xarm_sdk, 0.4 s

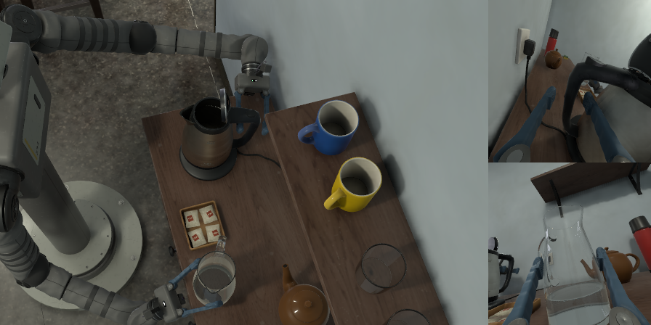R 543 -347 100, 77 29 56, 38 -92 -5, 110. L 669 99 144, 1 -99 -16, -98 -4 22, 59. Camera 550 -735 1903, 5 38 -92, 100 -1 5
right.set_servo_cartesian([543.3, -347.5, 100.3, -5.2, -55.7, -153.2])
right.set_gripper_position(756)
left.set_servo_cartesian([668.7, 99.4, 143.7, 125.7, -74.6, -34.2])
left.set_gripper_position(407)

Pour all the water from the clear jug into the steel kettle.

right.set_servo_cartesian([543.0, -347.3, 99.0, -5.6, -54.9, -152.8])
right.set_gripper_position(691)
left.set_servo_cartesian([669.3, 92.1, 142.3, 125.6, -74.5, -34.0])
